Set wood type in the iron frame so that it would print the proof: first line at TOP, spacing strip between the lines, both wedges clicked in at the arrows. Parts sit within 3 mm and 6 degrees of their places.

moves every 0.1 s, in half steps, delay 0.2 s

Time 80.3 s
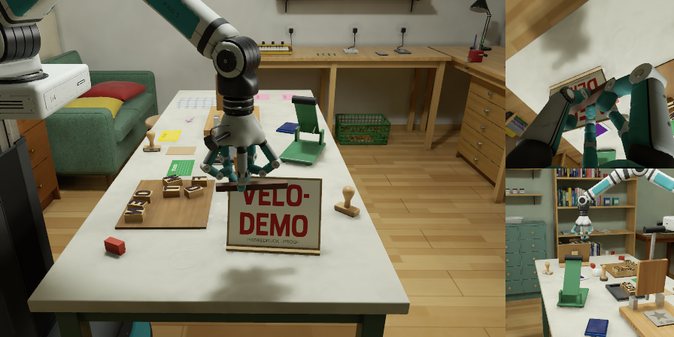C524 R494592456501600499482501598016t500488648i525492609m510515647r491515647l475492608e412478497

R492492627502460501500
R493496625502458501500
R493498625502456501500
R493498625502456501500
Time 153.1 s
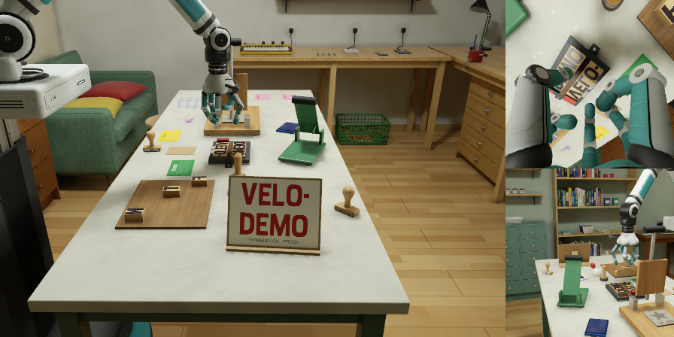C524 R474604578499600501407499537043t500446647i525492609m511515646r490514646l475492608e407469548

R518498375498554499500
R517498377498554499500
R517498377498554499500
R518498375500552500500
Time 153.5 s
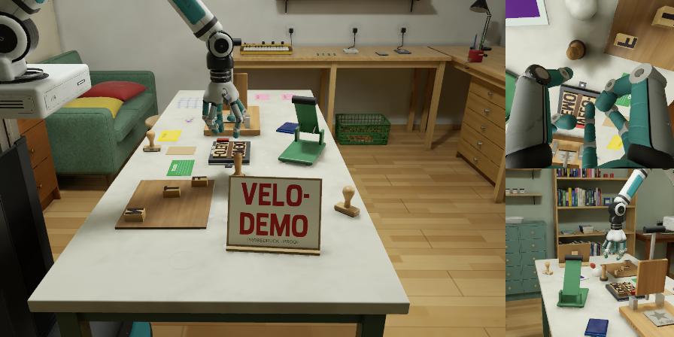C524 R478604550500600500430500572043t500446647i525492609m511515646r490514646l475492608e409468536

R518500375500552500500
R516504374498550499500
R514512378497544501500
R516534385497536501500
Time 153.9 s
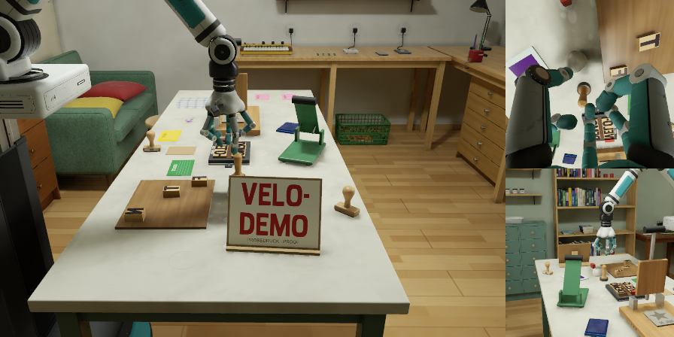C524 R483604523500600501465499594043t500446647i525492609m511515646r490514646l475492608e411469523

R515558398498528499500
R509572421498520499500
R505574448500512500500
R502556475499506497500
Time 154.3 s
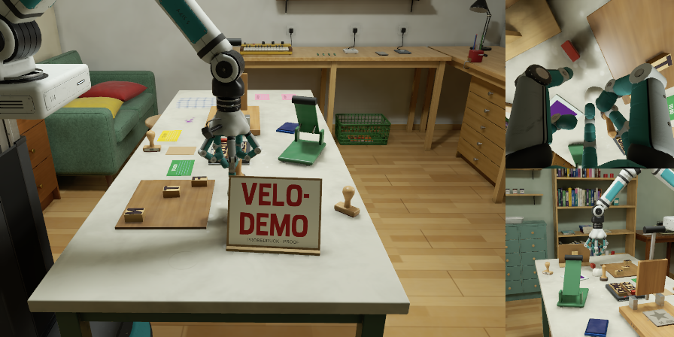C524 R486614499499600500490500600043t500446647i525492609m511515646r490514646l475492608e418479511

R499534493
R499514502
R499504502500500500500
hold
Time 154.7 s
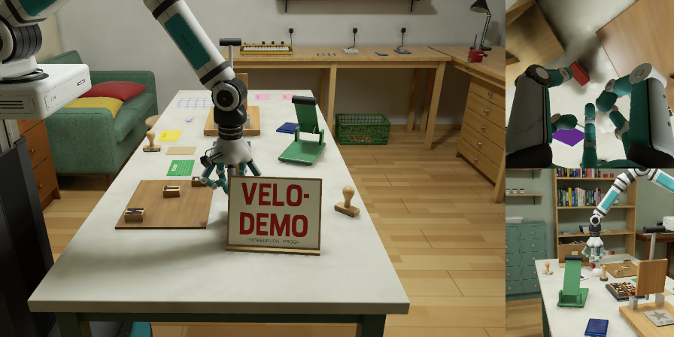C524 R487625494500600500494500600043t500446647i525492609m511515646r490514646l475492608e422485509

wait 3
R497498501
hold
R497498501
hold
hold
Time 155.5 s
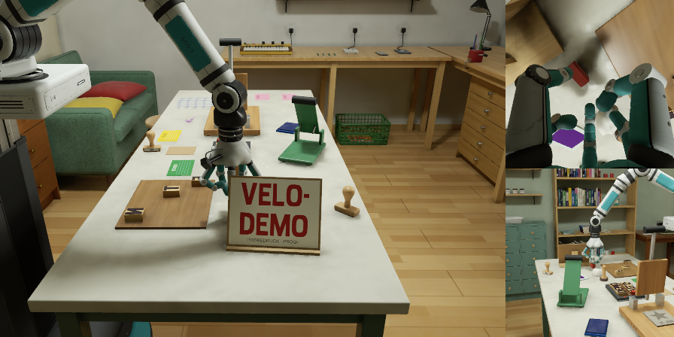C524 R487625494500600500495500600043t500446647i525492609m511515646r490514646l475492608e422485509

R498504488500494500500
R497508477500490500500
R497510475500492500500
R500512480
R500518489
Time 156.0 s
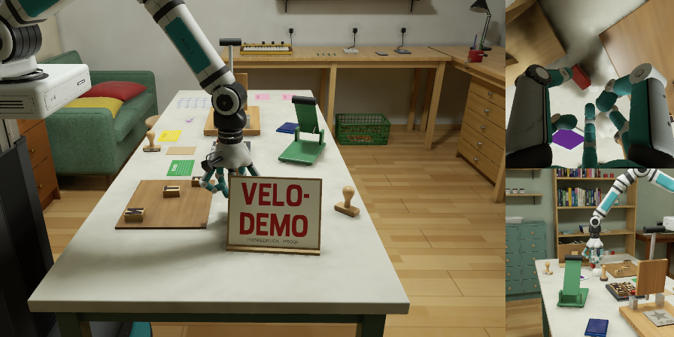C524 R487627491500600500490500599043t500446647i525492609m511515646r490514646l475492608e422487507

R500522496
R498520499
R498510499
R498502499
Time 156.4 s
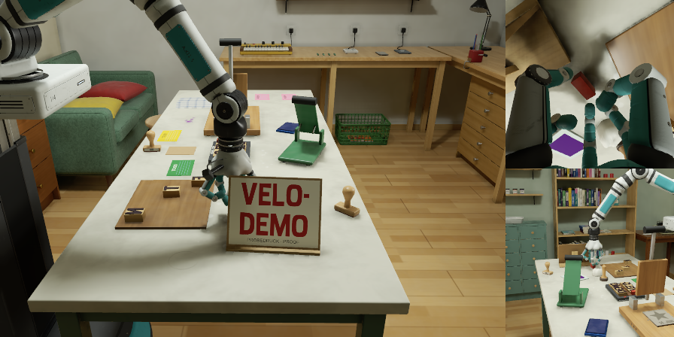C524 R487631489499600500489500599043t500446647i525492609m511515646r490514646l475492608e424491506

hold
hold
hold
Rt500513500m498497500r502497500
hold
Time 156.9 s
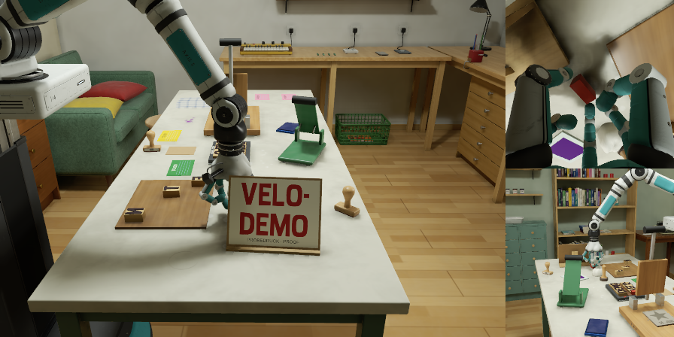C524 R487632489500600500489500599043t500446647i525492609m511515646r490514646l475492608e424491506

hold
Rt500504499m498498500
Rt500506498m498497500r501497499
Rt500508497m497495499r502496499
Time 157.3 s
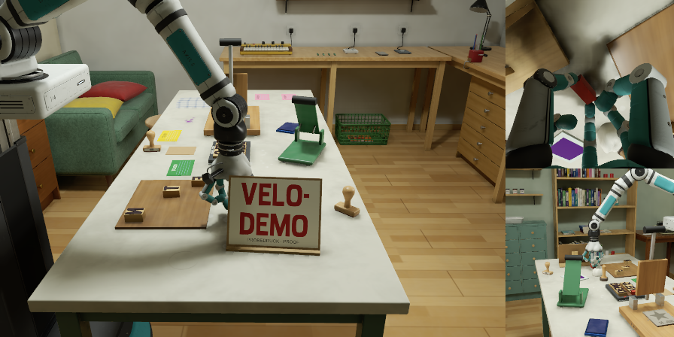C524 R487632489500600500489500599034t500457647i525492609m509513647r491513647l475492608e424491506

Rt500510497m497494498r502494498
Rt500511497m497493496r503493498
Rt500512497m497492495r503492496
Rt500513497m498493496r503491495
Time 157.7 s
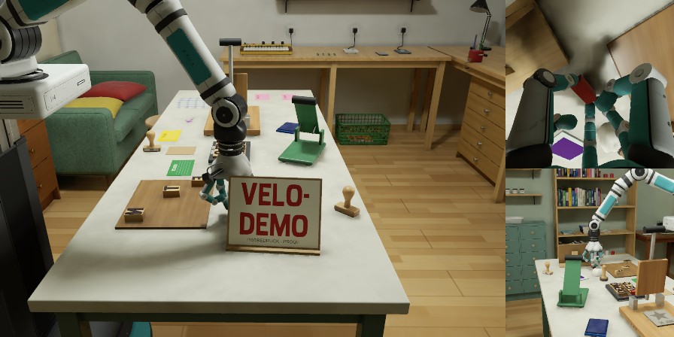C524 R487632489500600500489500599032t500458646i525492609m508513648r491513648l475492608e424491506

hold
hold
R498486506
R496470514
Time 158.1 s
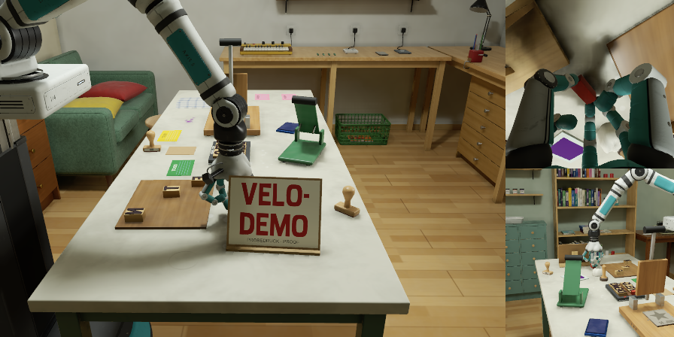C524 R487632489500600500489500599032t500458647i525492609m508513647r492512647l475492608e424491506

R496442524
R495420533500498500500
R497408542500494500500
R496408555500488500500
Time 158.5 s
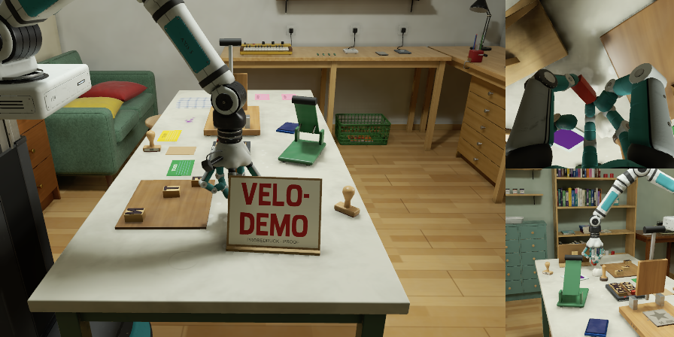C524 R487621494500600500489500599032t500458647i525492609m508513647r492512647l475492608e420482510

R498426577502480501500
R497450601502472501500
R498476614500466500500
R497492620500460500500
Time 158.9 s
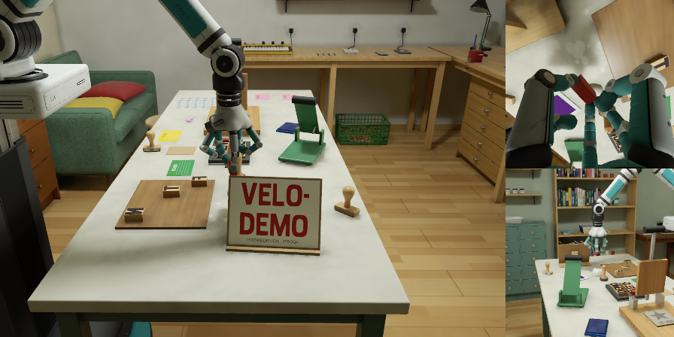C524 R486605511500600500474500597032t500458647i525492609m508513647r492512647l475492608e413472519

R496498624502454501500
R497498622502448501500
R497498622502446501500
R497498622502448501500
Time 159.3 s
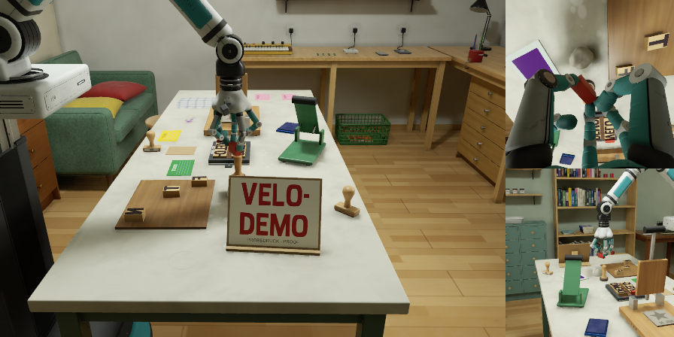C524 R486604538500600500442500582032t500458647i525492609m508513647r492512647l475492608e412471532

R497498622500448500500
R497498622501448498500
R499498621503448499500
R497498620502450501500
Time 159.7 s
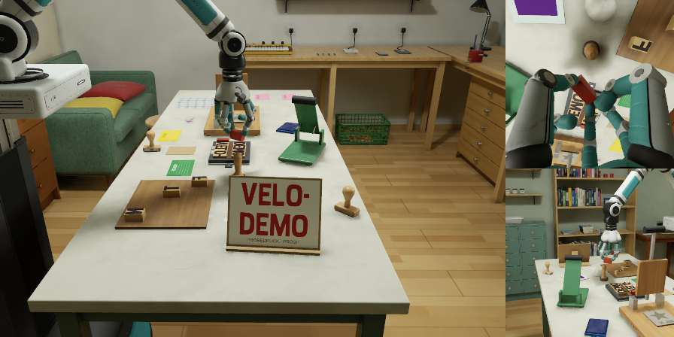C524 R485604566500600499415501552032t500458647i525492609m508513647r492512647l475492608e412473545

R497500620502454501500
R495506620502458501500
R496524613503464499500
R497544601503472499500
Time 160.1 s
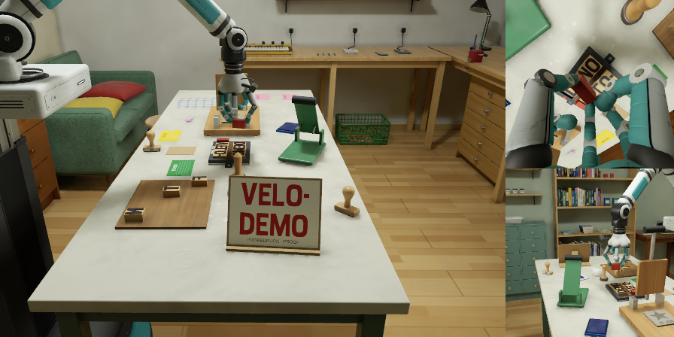C524 R485605594499600499402500518032t500458647i525492609m508513647r492512647l475492608e413480558

R499562575501482498500
R499568549501488498500
R497554523
R498532506
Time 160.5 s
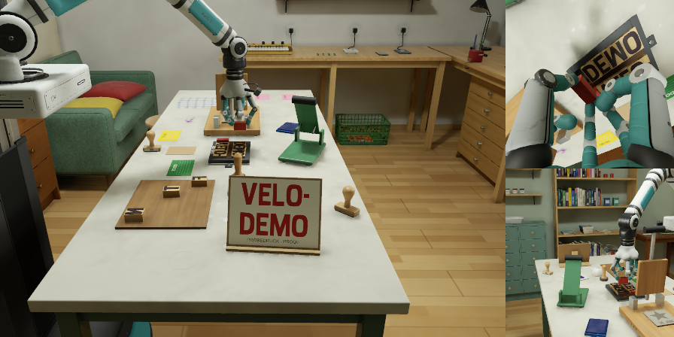C524 R485618612500600499400500501032t500458647i525492609m508513647r492512647l475492608e416493569

R499514497503500499500
hold
hold
hold
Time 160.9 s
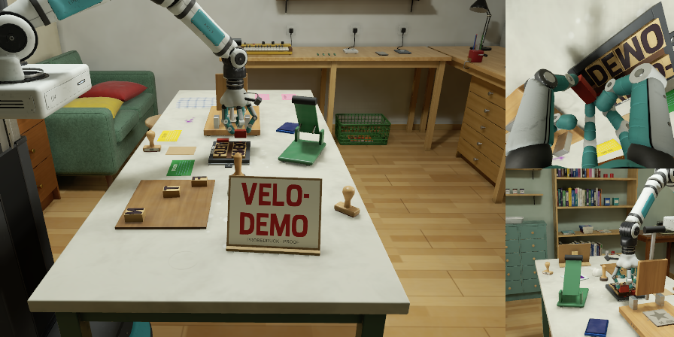C524 R485622613500600500400500501032t500458647i525492609m508513647r492512647l475492608e417496570

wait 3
R498496495
hold
hold
R498498499
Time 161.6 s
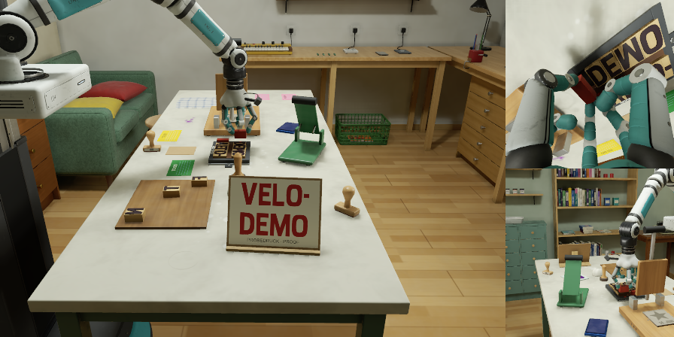C524 R485622612500600500400500501032t500458647i525492609m508513647r492512647l475492608e417496569

R498500499
R498510499499500493500
R496518500499500487500
R493518501500498485500
R494512500500498485500
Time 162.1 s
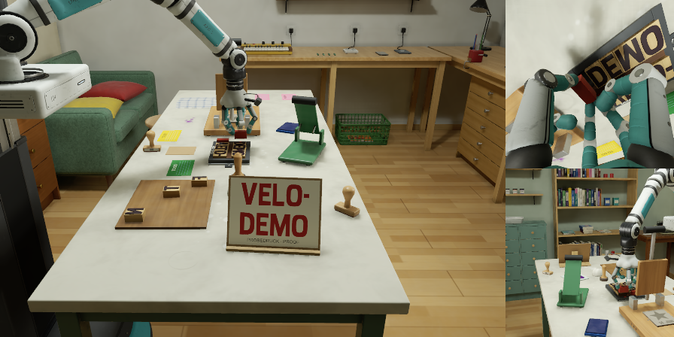C524 R485624612504600500400504501032t500458647i525492609m508513647r492512647l475492608e416496570

R495506496
R497502492
R499504493
R498504495
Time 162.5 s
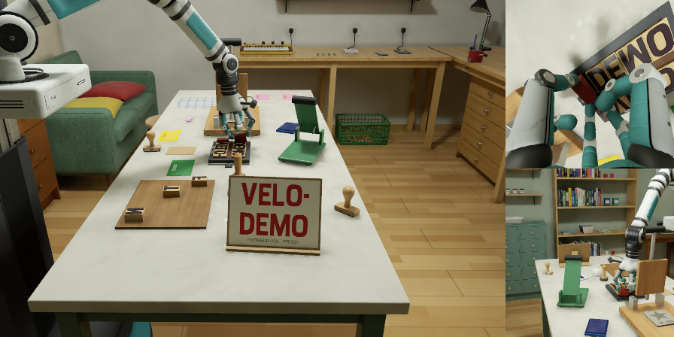C524 R484627612512599500401512500032t500458647i525492609m508513647r492512647l475492608e415495571

R493502497t500501499m500499499r500499499
R490502498t500502499m500498499
R494502498501500509500t500504498m500497498r499499499
R503502499499500517500t500508498m500496498r499498500
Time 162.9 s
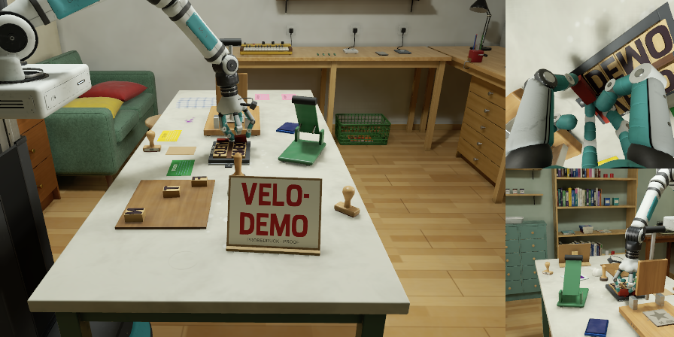C524 R484628612512599500401512500032t500457647i525492609m508512647r492512647l475492608e415495571

R507504499499500517500t500510498r499497500
R504504500502500512500t500512497m500495498r499496500
hold
hold
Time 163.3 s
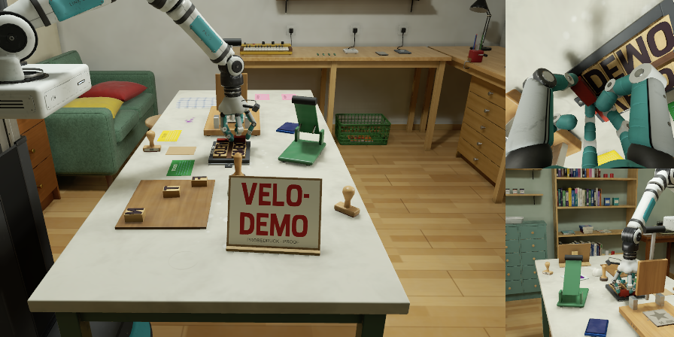C524 R484629612501600499400501500033t500459647i525492609m509513647r491514648l475492608e418500570

Rt500500501m499497500r501497498
Rm498496499r502495497
Rt500501500m497494498r502494496
R498496499500502500500t500505499m496493497r502493496
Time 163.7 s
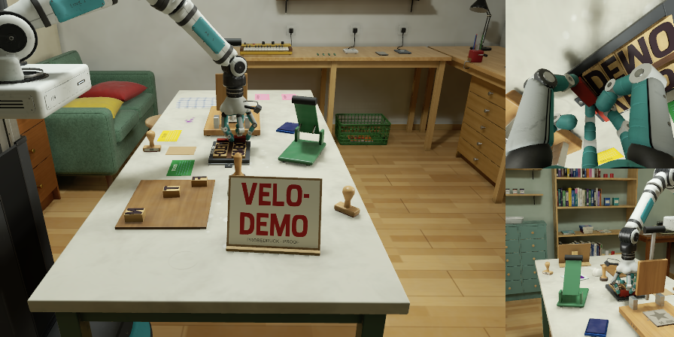C524 R484629612500600500400500500034t500458647i525492609m509513648r491513648l475492608e418500570

R500494500496502500500t500508498m497493497r501493496
R500494500489500500500t500511496m498494496r501494497
R500494500483500499500
R499496502480500500500
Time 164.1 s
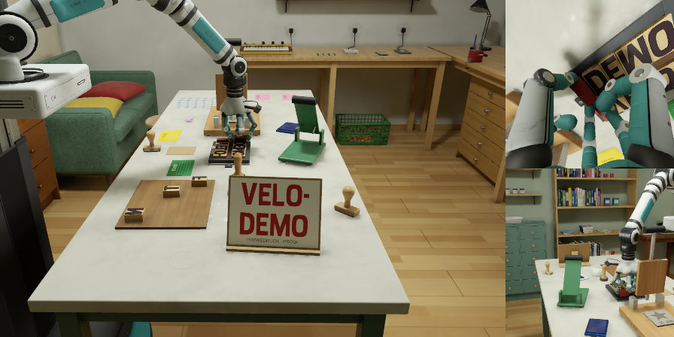C524 R485629612500600497400500501031t500456648i525492609m507511647r492510645l475492608e418501572

R497498501480500500500t500504499m502500500r500501502
R498500499487500499500t500506499m503501501
R498502499t500509499m503500501r501499501
R496504498498500499500t500510499m502498500r500497500
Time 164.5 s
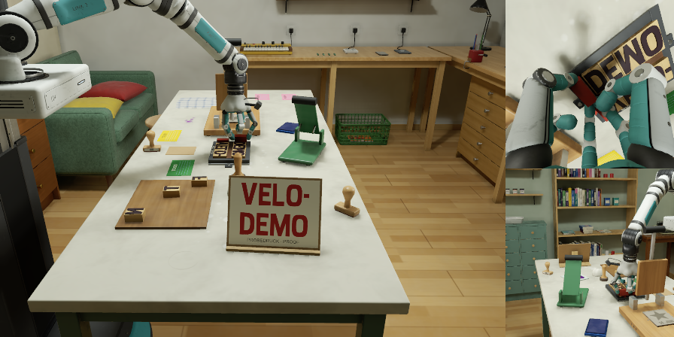C524 R485629612500599484400500501032t500457647i525492609m508513647r492513647l475492608e418506575

R497506497t500509499m501495499r500494498
Rt500508498m499492497r500491496
hold
hold
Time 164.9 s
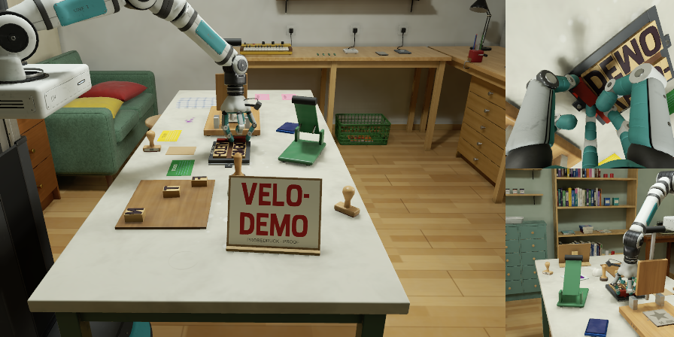C524 R485630612500598482400500501033t500460647i525492609m510514648r492514649l475492608e418507576

Rt500484499m503505500r498504501
R498498499r497507502
Rt500483499m503506500r497509502
Rm502503499r498503500
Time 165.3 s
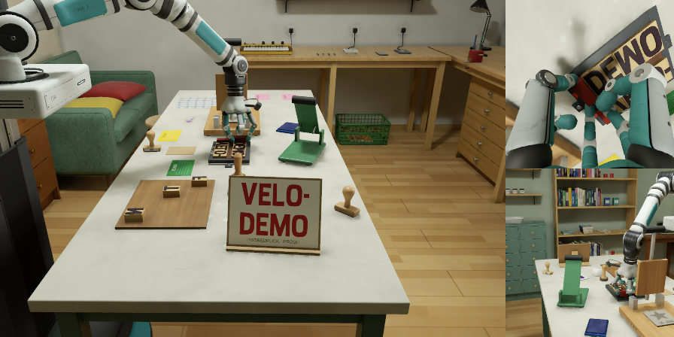C524 R485630612500598482400500501039t500452647i525492609m511514647r491514648l475492608e418507576

Rt500499500m500500499r500499499
Rt500503500r501496498
Rt500504500r501497499
Rt500503500
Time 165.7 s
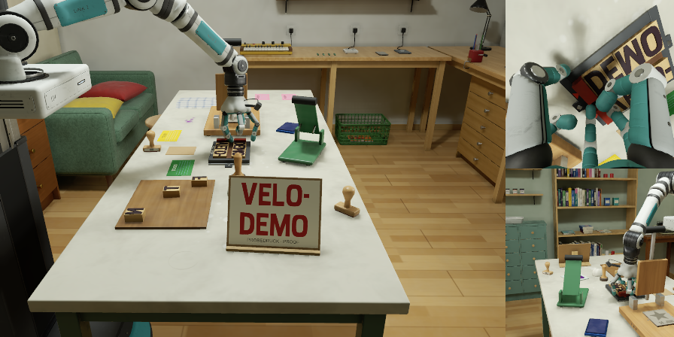C524 R485630612500598482400500501051t500442647i525492609m513517646r489518648l475492608e418507576

Rt500502500r499500499
Rt500502500
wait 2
R498482499
R493470497502500501500
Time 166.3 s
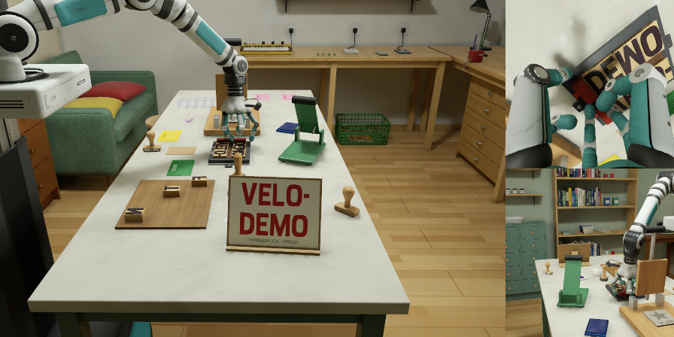C524 R485630612500598482400500501047t500446646i525492609m512517646r489516647l475492608e418507576

R465474496507500503500
R437484495512500507500
R424488496514500508500
R422490495515500506500
